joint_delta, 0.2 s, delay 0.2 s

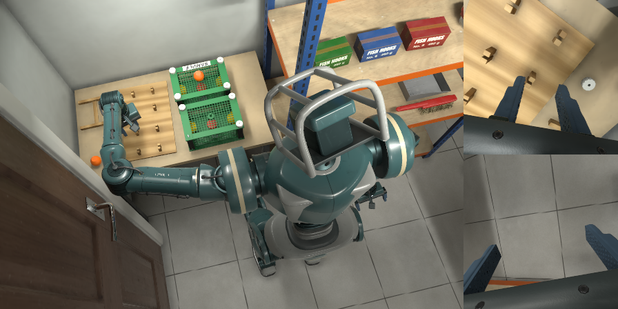R joints 22 34 -124 57 -131 32 -110, 56 -376 435, -29 -25 -92, -7 97 -24, 110. L joints 89 77 -101 78 92 -78 19, 436 537 895, 1 0 -100, -30 95 0, 40. Torso joints 396. Base. Camera -309 253 2205, 39 -4 -92, -22 -97 -5

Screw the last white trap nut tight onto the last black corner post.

L462500516416516518783500 B500500500
